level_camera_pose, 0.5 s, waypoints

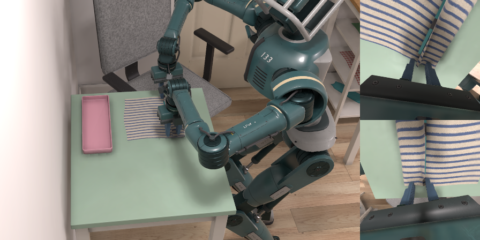R 21 1261 1483, 3 100 -6, -95 0 -33, 28. L 47 1263 1283, -2 100 5, 94 0 33, 28. Base. Camera 1290, 4 68 73, 100 -6 0
R505815621503600494405500467028 L512816571498600505594500533028 B500500500

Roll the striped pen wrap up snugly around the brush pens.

R472813616 L479813566
